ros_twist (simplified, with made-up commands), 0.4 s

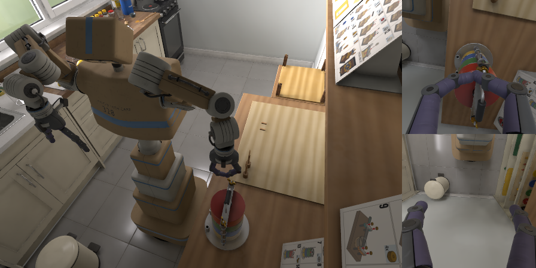R 344 -30 393, 0 0 -100, 0 100 0, 126, tips 0 -74 146, 0 74 147. L 237 491 263, -1 0 -100, -20 98 0, 0, tips 0 11 139, 0 0 135. Base. Camera 653 599 957, -62 -27 -74, -32 94 -7

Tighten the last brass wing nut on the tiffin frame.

right_twist: {linear: {x: 0.001, y: 0.002, z: 0.000}, angular: {x: 0.00, y: 0.00, z: 0.00}}
right_gripper: {position: 0.126}
right_thumb: {thumb_x: 0.000, thumb_y: 0.000, thumb_z: 0.000}
right_index: {index_x: 0.000, index_y: 0.000, index_z: 0.000}
left_twist: {linear: {x: 0.003, y: 0.025, z: 0.000}, angular: {x: 0.01, y: -0.01, z: 0.60}}
left_gripper: {position: 0.006}
left_thumb: {thumb_x: 0.000, thumb_y: 0.007, thumb_z: 0.012}
left_index: {index_x: 0.000, index_y: -0.019, index_z: 0.019}
cmd_vel: {linear: {x: 0.000, y: 0.000}, angular: {z: 0.000}}
